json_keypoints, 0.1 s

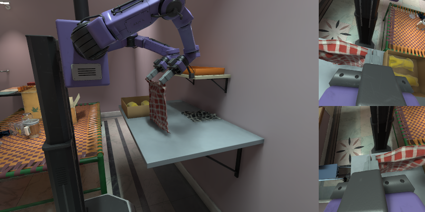R 384 -124 1092, -77 0 -64, -1 100 0, 3. L 384 81 1091, -77 0 -64, 0 100 0, 2. Base. Camera 57 -903 1191, 36 90 -26, 93 -37 -1
{"right": {"points": [476.2, -124.1, 1168.4, 384.0, -135.6, 1091.7, 383.8, -113.1, 1091.7]}, "left": {"points": [475.9, 81.4, 1167.5, 383.7, 92.6, 1090.7, 383.7, 70.1, 1090.7]}, "base": [0.0, 0.0, 0.000]}

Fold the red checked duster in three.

{"right": {"points": [463.1, -124.3, 1144.5, 371.1, -134.7, 1067.5, 371.0, -114.1, 1067.6]}, "left": {"points": [462.8, 81.5, 1144.7, 370.8, 91.7, 1067.6, 370.8, 71.0, 1067.6]}}
